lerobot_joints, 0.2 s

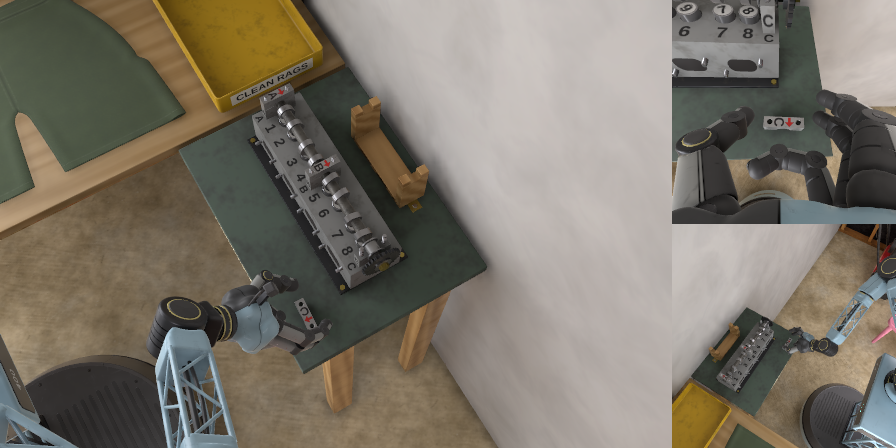R joints 65 83 46 138 4 -66 23, 605 -106 884, 74 -9 -67, -10 -99 2, 81, tips 0 -53 176, 30 50 178, 0 51 178, -30 -26 119. Torso joints 671. Base. Camera 457 -496 2252, 20 34 -92, 85 -53 -1
{"j1.pos": 65.0, "j2.pos": 82.5, "j3.pos": 45.6, "j4.pos": 138.2, "j5.pos": 4.2, "j6.pos": -65.7, "j7.pos": 23.4, "grip.pos": 53, "thumb_x.pos": 0.0, "thumb_y.pos": -53.4, "thumb_z.pos": 176.1, "index_x.pos": 30.3, "index_y.pos": 50.2, "index_z.pos": 178.1, "middle_x.pos": 0.0, "middle_y.pos": 50.7, "middle_z.pos": 178.5, "ring_x.pos": -30.3, "ring_y.pos": -25.5, "ring_z.pos": 119.1, "t1.pos": 671.1, "forward.pos": 0.0, "left.pos": 0.0, "turn_left.pos": 0.0}

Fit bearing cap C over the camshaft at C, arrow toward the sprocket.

{"j1.pos": 64.6, "j2.pos": 83.9, "j3.pos": 44.5, "j4.pos": 137.0, "j5.pos": 2.9, "j6.pos": -65.7, "j7.pos": 23.6, "grip.pos": 53, "thumb_x.pos": 0.0, "thumb_y.pos": -53.4, "thumb_z.pos": 176.1, "index_x.pos": 30.3, "index_y.pos": 50.6, "index_z.pos": 178.1, "middle_x.pos": 0.0, "middle_y.pos": 50.4, "middle_z.pos": 178.5, "ring_x.pos": -30.3, "ring_y.pos": -25.6, "ring_z.pos": 118.9, "t1.pos": 671.0, "forward.pos": 0.0, "left.pos": 0.0, "turn_left.pos": 0.0}
